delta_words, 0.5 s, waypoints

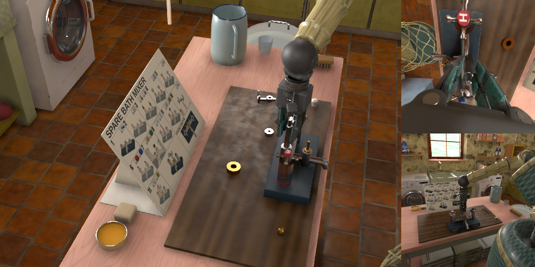R 239 907 1065, 0 100 0, -87 0 50, 27. Base. Camera 1925, 0 65 76, 100 0 0

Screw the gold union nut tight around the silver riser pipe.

R left 7 up 60 near 1 ccw 9 B500500500
